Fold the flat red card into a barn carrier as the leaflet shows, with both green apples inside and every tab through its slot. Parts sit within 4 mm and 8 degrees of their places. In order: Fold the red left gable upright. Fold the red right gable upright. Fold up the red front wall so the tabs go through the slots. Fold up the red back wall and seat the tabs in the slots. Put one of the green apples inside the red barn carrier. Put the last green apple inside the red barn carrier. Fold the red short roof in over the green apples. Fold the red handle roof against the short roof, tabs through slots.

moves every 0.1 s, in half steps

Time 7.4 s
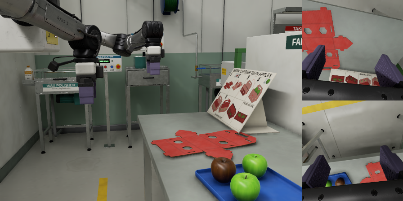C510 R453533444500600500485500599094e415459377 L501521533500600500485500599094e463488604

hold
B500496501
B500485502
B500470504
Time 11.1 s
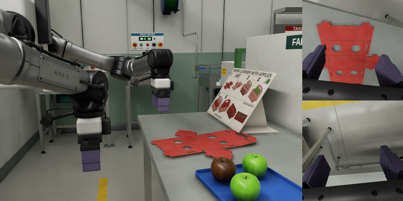C510 R464564399500600500480500598094e429489330 L508551490500600500480500598094e465517559

R500538500e500538500 L500538500e500540500
R500538500e500538500 L500538500e500540500
R499540498e500538500 L500538500e500540500
R500540500e500540500 L500540500e500540500
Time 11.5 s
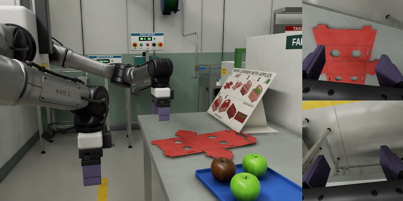C510 R464572399500600500480500598094e429497330 L508560490500600500480500598094e465525559

R500534500e500534500 L500536500e501538502
R500524500e503524500 L500526500e503532500
R500512500e501510502 L500512500
hold
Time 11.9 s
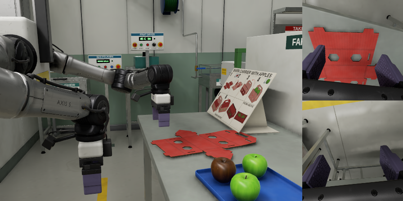C510 R464576399500600500480500598094e430503330 L508564490500600500480500598094e466532559

hold
hold
hold
R514498512500490500500 L506500513500510500500
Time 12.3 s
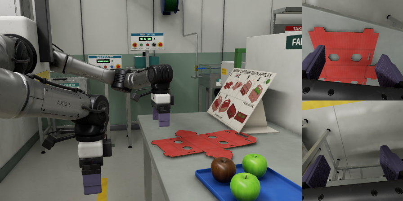C510 R464577399500600500480500598094e430502330 L508564490500600500480500598094e466531559

R530494525500480500500 L512498529500520500500
R546488545500468500500 L520496551500534500500
R560484560500458500500 L525494564500544500500
R570482570500450500500 L530492573500550500500
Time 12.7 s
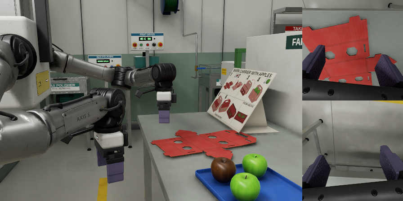C510 R475574409500600500455499589094e433530336 L512563502500600500508500600094e465529565

R574482571500448500500e588590576 L531492575500552500500
R576480570499448498500e600538569 L531494575500554500500
R574480569499448498500e601500560 L528494575500554500500
R574480569500448500500e596480557 L528492575500554500500
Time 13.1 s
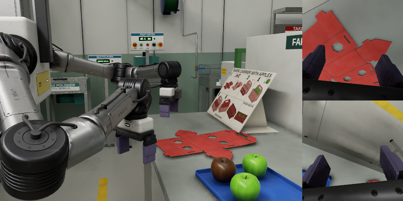C510 R491569424500600500424500565094e453541351 L519562518499600500546500589094e462525575

R574480569500448500500e590470556 L529492576500554500500
R574478569502448499500e584470561 L531494575500554500500
R573478570502448499500e576472565 L530494573499554498500
R573480570502448499500e570470567 L530494573499554498500
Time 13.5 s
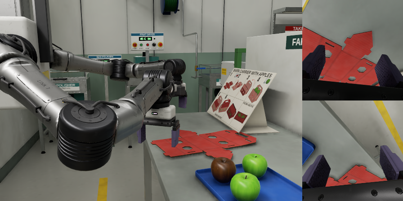C510 R506565439500600500405500531094e471535364 L525560534500600499577501564094e460521581

R573480570500448500500 L530498573502554499500
R574480569500448500500 L529516556502546499500
R572484568502448499500 L526534533500536500500
R560504567502456499500 L518544506500522500500
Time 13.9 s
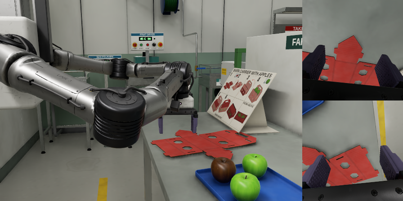C510 R522561454499600500400499493094e484531381 L531565544499600500593501537094e459520583

R545528564500466497500 L511540489
R521540550500480497500 L504526489
R504540530
R497528512
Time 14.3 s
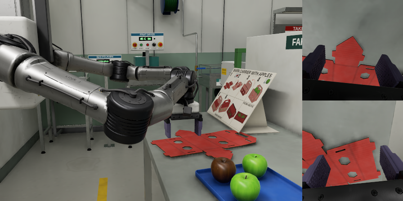C510 R526569463500600500402500480094e487533392 L532569543500600500593500536094e460522581

L499500498
hold
hold
L504518492500502500500
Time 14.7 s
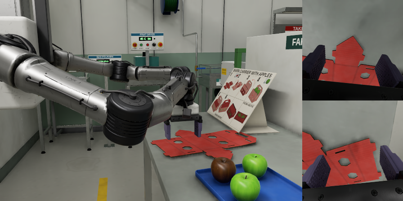C510 R526569463501600500402500481094e487534392 L532569542500600500593500536094e460522581

L506540482
L509564470
L510574467500502500500
L507564477
